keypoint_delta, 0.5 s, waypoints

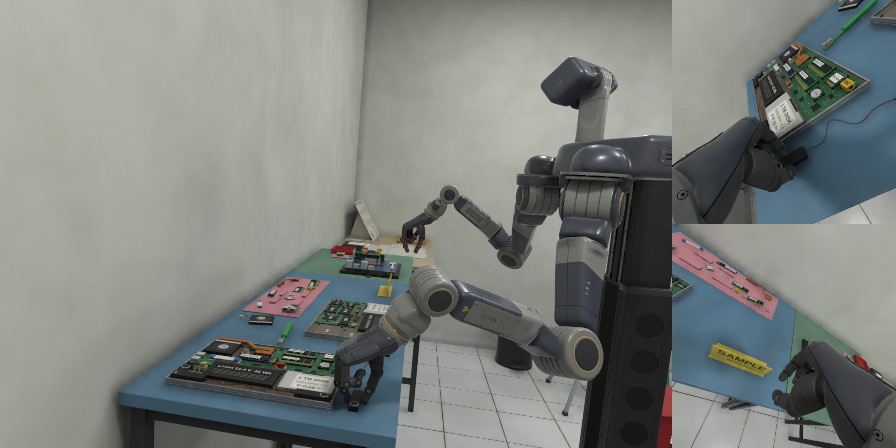R 287 252 1607, 0 100 0, -93 0 37, 6, tips 15 32 124, 15 61 126, 6 44 74, -10 40 66, -22 39 60. L 62 388 767, 0 100 0, 99 0 -16, 5, tips 15 -33 125, 15 -62 126, 6 -44 74, -10 -40 65, -21 -39 59. Base. Camera 404, 1 11 99, 100 -7 0

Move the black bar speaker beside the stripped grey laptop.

R500500500504500498495500501t500500501i500500500m500500500r500500500l500500500 L501470506497501500507501499t501489497i502512497m500500495r500500494l501500495 B500500500
